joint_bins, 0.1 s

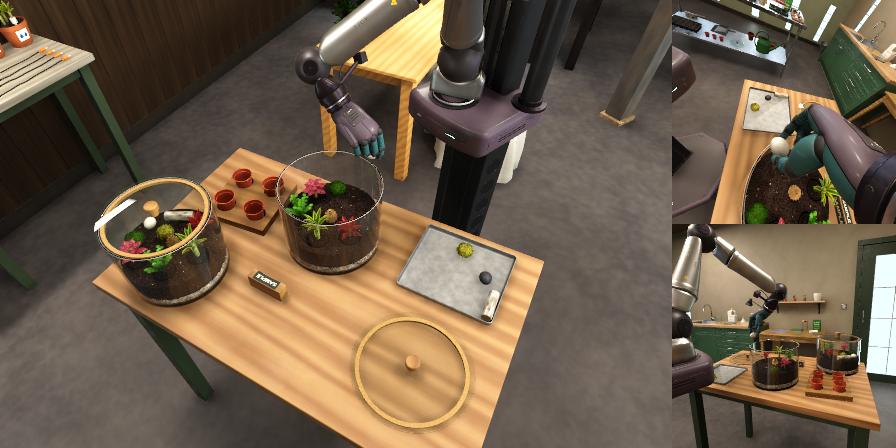R joints -28 30 -44 103 -130 -89 59, 407 67 269, -26 0 -97, -5 100 1, 17, tips 15 23 124, 15 66 125, 6 44 67, -10 41 59, -22 41 54. Torso joints 785. Base. Camera 924 678 930, -36 -55 -75, -81 59 -4

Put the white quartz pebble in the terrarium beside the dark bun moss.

134 136 128 130 134 133 125 5 128 128 128 128 128 128 128 128 128 128 128 128 128 128 128 128 128 128 128
